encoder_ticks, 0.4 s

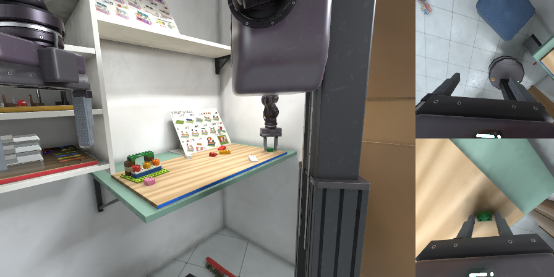R joints 71 130 -133 91 -32 11 -49, -35 -622 34, 0 0 -100, -98 -20 0, 45. L joints -10 115 6 129 -71 16 135, 347 350 260, 0 0 -100, 0 -100 0, 110. Torso joints 803. Base. Camera 100 560 308, 19 -97 -17, -98 -19 -4
2852,3524,534,3083,1687,2177,1489,45,1938,3353,2116,3519,1244,2229,3589,110,803,0,0,2048

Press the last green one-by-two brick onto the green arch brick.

2852,3522,533,3081,1687,2179,1489,0,1938,3353,2116,3519,1244,2229,3589,110,803,0,0,2048
